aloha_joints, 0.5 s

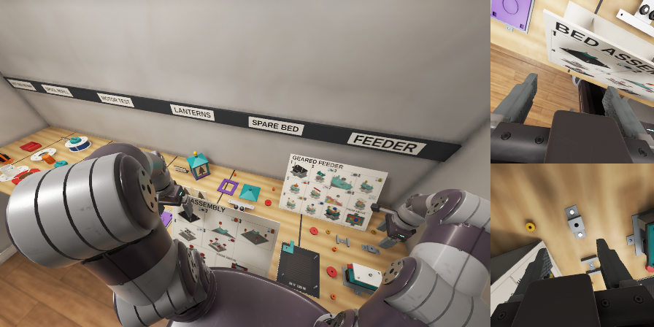R joints 31 39 19 79 0 44 69, 456 -427 908, -1 0 -100, -98 18 1, 66. L joints 42 -11 12 130 0 49 -30, 236 348 1072, 1 1 -100, 21 -98 -1, 94. Torso joints 705. Base. Camera 20 24 1586, 69 22 -69, 30 -95 0
[0.742, -0.197, 0.201, 2.263, 0.002, 0.863, -0.528, 1.00, 0.541, 0.683, 0.327, 1.380, -0.005, 0.760, 1.210, 0.71, 0.705, 0.000, 0.000, 0.000]

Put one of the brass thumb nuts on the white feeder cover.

[0.743, -0.199, 0.201, 2.264, 0.001, 0.863, -0.528, 1.00, 0.522, 1.086, 0.173, 0.948, -0.004, 0.936, 1.301, 0.71, 0.705, 0.000, 0.000, 0.000]
